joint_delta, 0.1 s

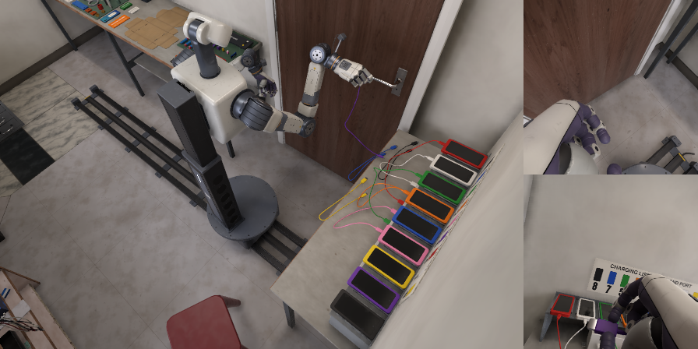R joints 40 2 -5 118 -75 -107 48, 505 -400 1149, 34 -56 -75, -18 -83 53, 5, tips 19 33 106, 19 59 109, 6 45 62, -10 42 56, -22 42 51. L joints 15 27 -27 126 52 -96 54, 365 63 873, -51 -44 -74, -86 21 46, 14, tips 17 -26 106, 17 -67 108, 7 -43 74, -10 -40 66, -21 -39 60. Torso joints 694. Base. Camera -436 -925 2104, 31 45 -84, 72 -68 -10

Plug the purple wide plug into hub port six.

R535522551461547529498496t500507496i501491495m500499501r500500500l501500500 L500500500500500500500501t500501501i500500500m500500500r500500500l501500499 B500500500
